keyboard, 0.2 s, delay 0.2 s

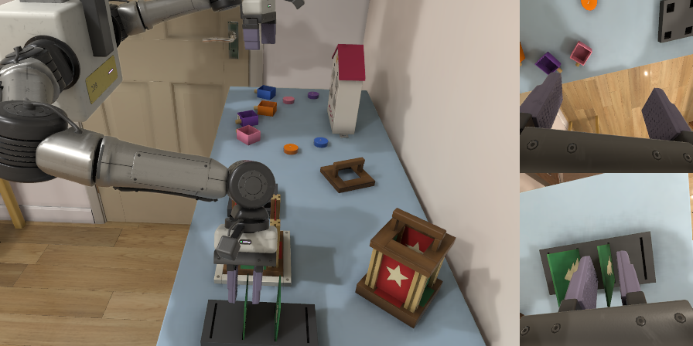R -17 510 426, -2 86 -51, -100 0 4, 26. L 6 294 1062, 5 99 -14, -40 -10 -91, 94. Base. Camera 617, 1 55 83, 100 -1 0

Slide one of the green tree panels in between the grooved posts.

R> x24
